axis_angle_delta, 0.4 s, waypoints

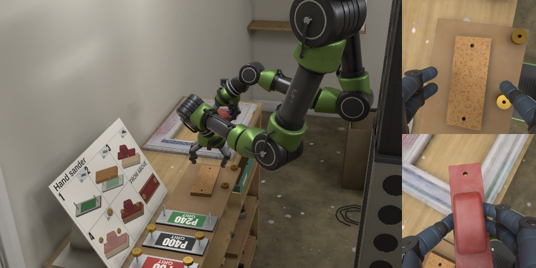R 447 -310 1023, 25 -40 -88, -84 -54 1, 26, tips 0 -21 144, 12 22 146, -12 22 146. L 445 -107 954, 19 -31 -93, -98 -11 -17, 80, tips 0 49 146, 12 -48 147, -12 -48 147. Base. Camera 36 1272 1781, 27 -85 -45, -96 -29 -3

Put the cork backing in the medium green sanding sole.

right position: 0.1 0.0 0.0; rotation: 0.13 -0.99 -0.01 0.1; gripper: 1.1; thumb: 0.0 2.4 -1.0; index: 0.0 -2.2 -0.9; middle: 0.0 -2.2 -0.9
left position: 1.2 -1.0 -6.2; rotation: 0.78 0.63 -0.07 17.2; gripper: 8.0; thumb: 0.0 0.0 0.0; index: 0.0 -0.1 0.0; middle: 0.0 -0.1 0.0
base: 0.0 0.0 0.0
